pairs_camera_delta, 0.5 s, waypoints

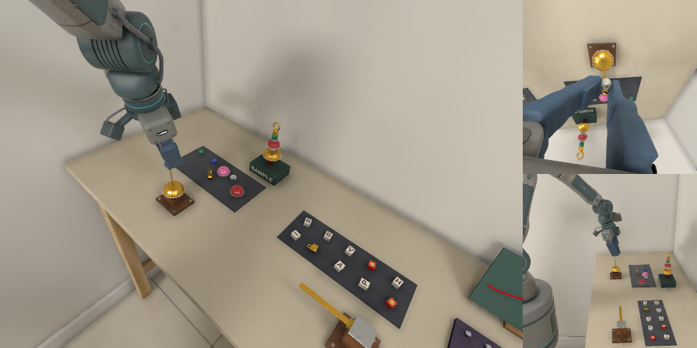R -192 -40 570, -1 56 83, -51 -72 47, 15. Camera 503, 10 -74 -66

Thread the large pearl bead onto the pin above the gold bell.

position x=-1 y=+9 z=+7 rotation rx=-0.5 ry=-0.6 rz=+0.0 grip=-4
